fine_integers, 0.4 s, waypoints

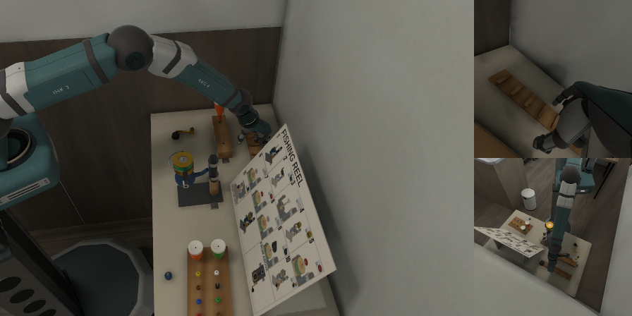R 715 -119 45, -17 20 -97, 88 -41 -24, 48, tips 15 4 124, 15 90 125, 7 43 74. Base. Camera 162 -751 973, 39 50 -77, 81 -58 4
71547,-11899,4489,-24360,-15366,546,4822,1531,354,12412,1531,9034,12538,656,4318,7431,0,0,0

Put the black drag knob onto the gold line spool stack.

71495,-12199,5492,-24373,-15590,579,4288,1581,804,12012,1582,8283,11438,658,4319,7442,-4,0,3
